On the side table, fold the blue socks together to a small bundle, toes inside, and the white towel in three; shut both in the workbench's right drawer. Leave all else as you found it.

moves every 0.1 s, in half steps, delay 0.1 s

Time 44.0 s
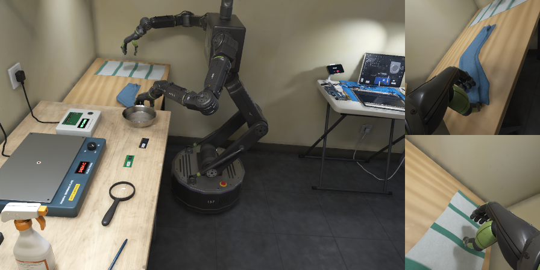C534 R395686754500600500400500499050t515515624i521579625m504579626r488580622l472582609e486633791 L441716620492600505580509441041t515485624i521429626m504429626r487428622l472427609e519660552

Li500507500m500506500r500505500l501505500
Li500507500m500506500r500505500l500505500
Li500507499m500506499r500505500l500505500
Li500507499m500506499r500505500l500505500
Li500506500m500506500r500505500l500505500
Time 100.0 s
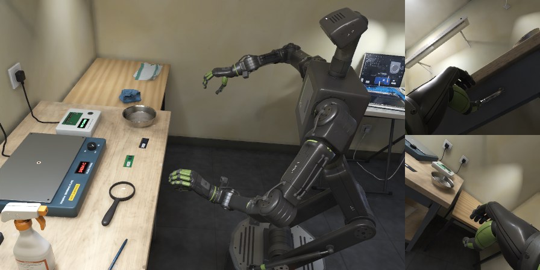C534 R525663595463593503408463507050t515514624i521579625m504579626r488580622l472582609e626626640 L487710472406531513531595496042t515482625i521425625m504424625r487424622l472422609e569671414

L426532506e466514564
L445520505
L453514502
L452506501
L469502499t500486500i500511500m500511500r500512500l500512500
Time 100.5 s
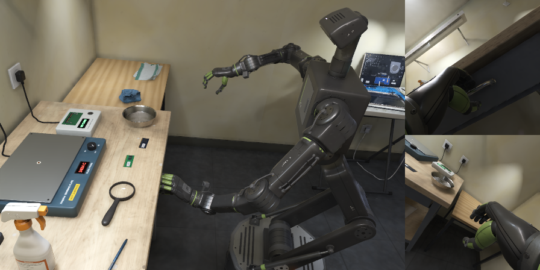C534 R525662595463593503408463507050t515514624i521579625m504579626r488580622l472582609e626626640 L471716474405530513530595496042t515482625i521425625m504426625r487424622l472422609e563674429

Lm500511500
Li500512500m500511500r500512500l500512500
Li500505500
Lt500497499m500501500
Lt501485495i500507498m500504499
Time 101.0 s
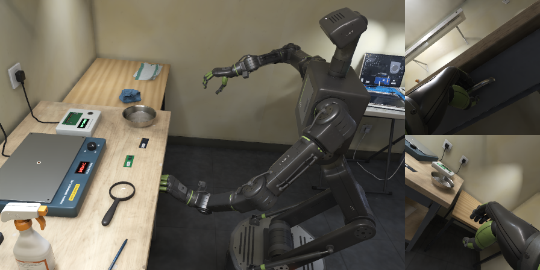C534 R525662595463593503408463507050t515514624i521579625m504579626r488580622l472582609e626626640 L470717473406531512531595496015t515467624i521438625m504438625r487438622l472436609e562674429

Lt500496500i500505500m500504500r500505500l500506500
Lr500505500
Lt499503502i500502501m500503501r500505500l501506500
Lt500498501i500504501m500504501r500506500l501506500
Li500505500m500505500r500505500
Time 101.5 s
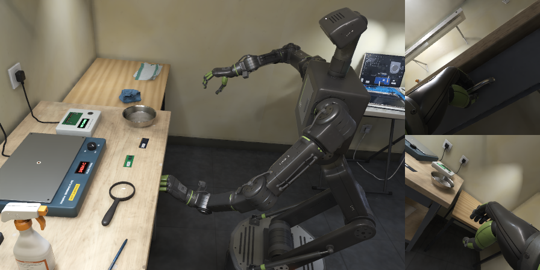C534 R525663595463593503408463507050t515514624i521579625m504579626r488580622l472582609e626626640 L470717473406531512531595496004t515462624i521444626m504443626r487444622l472444610e562673429

Lt500496500i500506500m500505500r500505500
Lt500494498i500505498m500502499
Lt502478491i499513495m500506497
L510498499t505464480i498521490m501510495
L526498498t504471485i498518492m500508496r500504500l500505500
